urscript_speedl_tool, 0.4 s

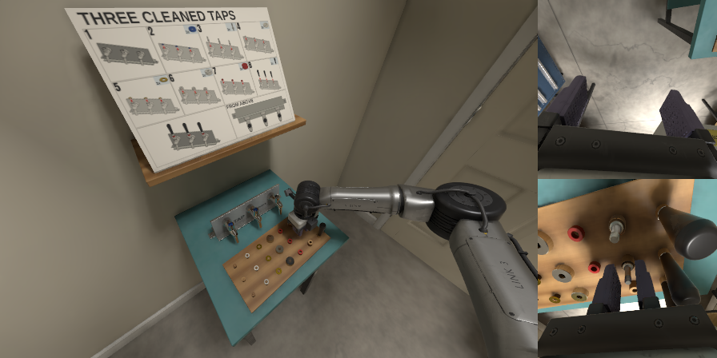R 114 575 342, 0 100 0, 80 0 60, 22. L -398 252 -10, 0 100 0, 95 0 32, 94. Base. Head -19 44. Camera 1427, 0 69 72, 100 0 0

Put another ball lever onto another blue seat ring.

speedl(in_tool([0.000, 0.000, 0.014, 0.00, 0.00, 0.00]), a=5) # right
rq_move(255) # right
speedl(in_tool([0.000, 0.000, 0.000, 0.00, 0.00, 0.00]), a=5) # left
rq_move(0) # left
set_base([0.000, 0.000, 0.000])
set_head([0.00, 0.00])
